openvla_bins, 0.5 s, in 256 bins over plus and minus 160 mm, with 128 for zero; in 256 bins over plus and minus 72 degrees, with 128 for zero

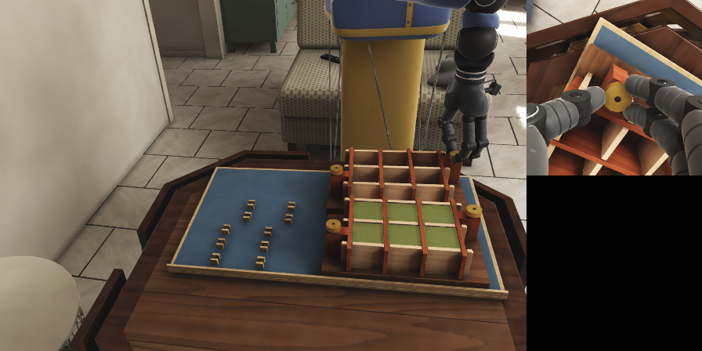R 454 -59 1113, 8 82 57, 27 53 -80, 18, tips 0 -20 175, 15 19 177, -15 21 178. Camera 1493, -8 -82 -57

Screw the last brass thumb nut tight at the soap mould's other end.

128 128 128 128 128 128 41 128 125 128 128 131 128 128 132 128
